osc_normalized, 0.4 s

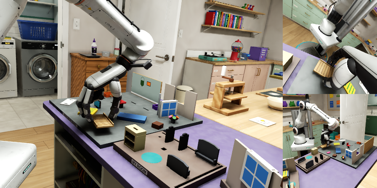R 348 323 64, -1 0 -100, -90 -43 1, 55, tips 21 26 177, 34 103 178, 9 103 178, -14 58 84, -30 58 76. Base. Camera 473 -488 378, 2 97 -26, 100 1 10

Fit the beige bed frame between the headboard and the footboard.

[-0.001, -0.001, 0.017, 0.000, 0.000, 0.000, 0.40, 0.000, 0.000, 0.000, 0.000, 0.000, 0.000, 0.000, 0.000, 0.000, -0.003, 0.014, -0.026, -0.006, 0.012, -0.025, 0.000, 0.000, 0.000]
